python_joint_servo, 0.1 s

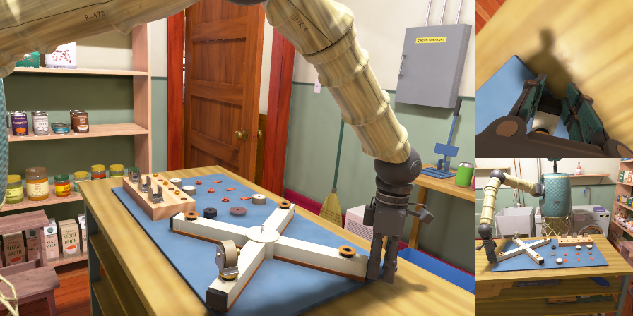R joints 116 32 9 72 -33 -46 54, 851 -534 48, 0 -1 -100, -83 -56 0, 39. Torso joints 742. Base. Camera 205 -921 449, 54 81 -25, 84 -54 5
arm.servo_j([2.026, 0.562, 0.162, 1.262, -0.570, -0.797, 0.948])
arm.gripper.move(0.039)
torso.move(0.742)
base.move(0.000, 0.000, 0.000)

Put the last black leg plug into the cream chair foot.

arm.servo_j([2.030, 0.563, 0.165, 1.273, -0.565, -0.803, 0.948])
arm.gripper.move(0.000)
